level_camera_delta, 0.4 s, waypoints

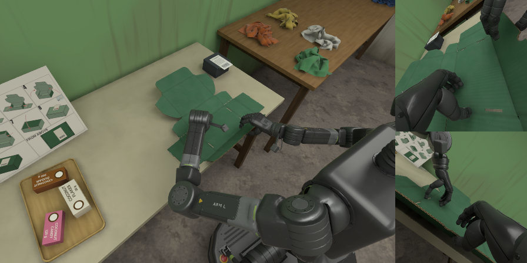R 288 804 651, -43 84 34, -67 -55 51, 27, tips 15 15 124, 21 56 124, 5 57 123, -13 59 121, -28 61 109. L 117 847 655, 0 100 1, -32 1 -95, 56, tips 15 -9 124, 21 -80 125, 4 -80 125, -13 -75 122, -28 -76 109. Base. Camera 1644, 8 79 61, 100 -10 0

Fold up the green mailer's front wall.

R488489510492495490540t501486499i500526501m499526502r500525501l501524499 L498518495498500500498t500499501i500502500m500501500r500500500l500500500 B500500500
